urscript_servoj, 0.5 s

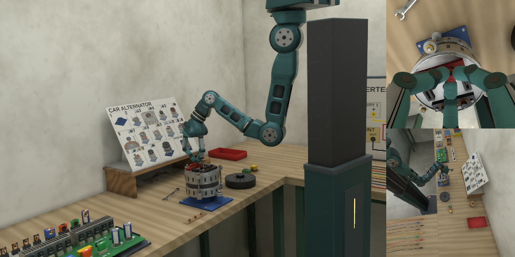R joints -29 4 123 14 -89 163, 376 197 167, 0 0 -100, -63 -78 0, 7, tips 0 -11 152, 10 6 152, -11 6 152. Torso joints 823. Base. Camera -777 1104 552, 78 -60 -18, -62 -78 -6
servoj([-0.5112, 0.0697, 2.1419, 0.2419, -1.5505, 2.8399])
rq_move(243)
set_thumb([0.000, -0.011, 0.152])
set_index([0.010, 0.006, 0.152])
set_middle([-0.011, 0.006, 0.152])
set_torso([0.823])
set_base([0.000, 0.000, 0.0000])

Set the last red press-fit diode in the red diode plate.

servoj([-0.5147, 0.0687, 2.1279, 0.2355, -1.5402, 2.8435])
rq_move(255)
set_thumb([0.000, -0.002, 0.147])
set_index([-0.002, -0.001, 0.144])
set_middle([0.003, -0.003, 0.144])
set_base([0.000, 0.000, 0.0001])
